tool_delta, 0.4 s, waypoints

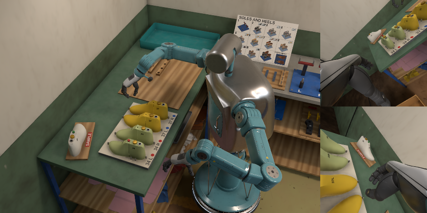R -202 1267 1494, 0 100 0, -98 0 -22, 23, tips 15 28 124, 24 66 125, 7 66 125. L 51 1249 936, 0 100 0, 96 0 -28, 96, tips 15 12 123, 21 -106 124, 4 -106 125. Base. Camera 2246, -2 67 74, 100 3 0

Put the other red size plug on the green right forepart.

R358456503500500526501t500500500i500500500m500500500 L500500500500500500500t500500500i500500500m500500500 B500500500
